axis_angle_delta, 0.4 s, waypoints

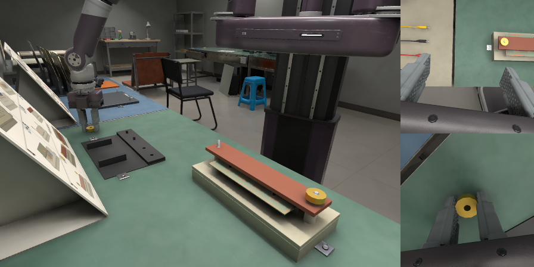R 375 -526 16, 0 0 -100, -70 71 0, 27. L 301 377 352, 53 -23 -82, -40 -92 -1, 94. Base. Camera 749 232 324, -73 -56 -39, -62 79 2

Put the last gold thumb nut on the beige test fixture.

right position: -1.5 13.6 4.4; rotation: 0.00 0.01 1.00 25.4; gripper: 1.9
left position: 0.0 0.0 0.0
base: 0.0 0.0 0.0
